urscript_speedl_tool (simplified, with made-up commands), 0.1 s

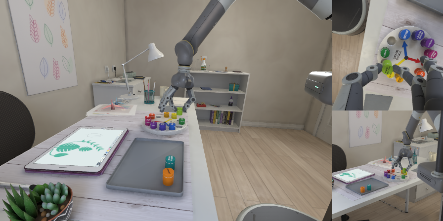R 76 226 786, -5 100 -1, -99 -5 -14, 24, tips 0 -25 175, 30 94 176, 0 22 177, -30 94 176. Base. Camera 323, 1 30 96, 100 -3 0

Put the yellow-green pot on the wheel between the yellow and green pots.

speedl(in_tool([-0.037, -0.017, 0.016, -0.01, -0.02, 0.03]), a=5)
rq_move(240)
set_thumb([0.000, 0.000, 0.000])
set_index([0.000, 0.000, 0.000])
set_middle([0.000, 0.000, 0.000])
set_ring([0.000, 0.000, 0.000])
set_base([0.000, 0.000, 0.00])
